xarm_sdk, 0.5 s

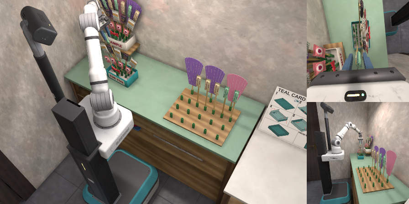R 535 353 312, -1 -28 -96, -100 7 -1, 31. Base. Camera -595 -819 1566, 50 37 -78, 54 -84 -5
arm.set_servo_cartesian([535.0, 353.0, 311.9, -179.6, -16.3, -94.3])
arm.set_gripper_position(236)
base.move(0.0, 0.0, 0.0)

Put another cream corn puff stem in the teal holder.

arm.set_servo_cartesian([535.3, 359.2, 333.6, -179.5, -16.2, -94.3])
